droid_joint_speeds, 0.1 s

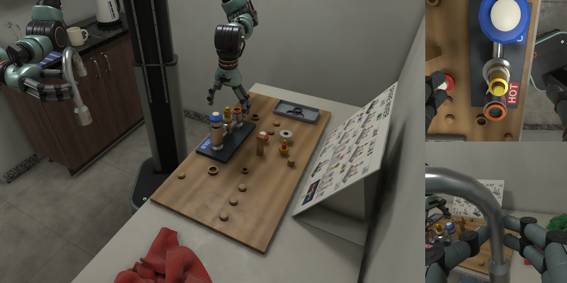R joints 30 3 74 81 -85 14, 605 -32 368, 14 97 -17, 99 -15 0, 13, tips 0 -15 144, 12 15 145, -12 14 145. L joints -9 30 115 31 -103 74, 370 347 160, 0 0 -100, -48 -88 0, 115, tips 0 67 146, 12 -65 147, -12 -65 147. Torso joints 930. Base. Camera 1230 348 717, -77 -5 -64, -4 100 -3

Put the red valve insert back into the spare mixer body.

[0.01, 0.00, -0.01, 0.00, 0.00, 0.00, 1.00, 0.000, 0.000, 0.000, 0.000, 0.000, 0.000, 0.000, 0.000, 0.000, 0.15, 0.62, -0.16, 0.64, 0.14, 0.69, 0.21, 0.000, -0.021, 0.001, 0.000, 0.050, 0.002, 0.000, 0.050, 0.002, -0.001, 0.000, 0.000, 0.00]
